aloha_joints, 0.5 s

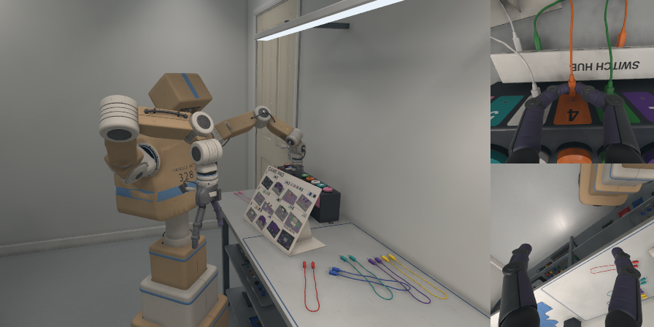R joints 145 42 -130 118 -72 33 68, 338 -318 270, 0 0 -100, 0 100 0, 126, tips 0 -74 146, 0 74 147. L joints -54 126 10 73 -46 32 57, 362 600 104, 0 0 -100, -64 77 0, 4, tips 0 11 143, 0 -10 143. Torso joints 513. Base. Camera 777 -1081 699, -38 89 -25, 92 39 0
[-0.939, 2.192, 0.182, 1.272, -0.795, 0.563, 1.003, 0.03, 0.000, 0.011, 0.143, 0.000, -0.010, 0.143, 2.528, 0.730, -2.273, 2.067, -1.255, 0.574, 1.187, 1.00, 0.000, -0.074, 0.146, 0.000, 0.074, 0.147, 0.513, 0.000, 0.000, 0.000]

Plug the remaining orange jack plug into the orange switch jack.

[-1.000, 2.224, 0.190, 1.182, -0.772, 0.623, 0.993, 0.00, 0.000, -0.022, 0.120, 0.000, 0.035, 0.107, 2.527, 0.728, -2.273, 2.065, -1.254, 0.574, 1.186, 1.00, 0.000, -0.074, 0.146, 0.000, 0.074, 0.147, 0.513, 0.000, 0.000, 0.000]
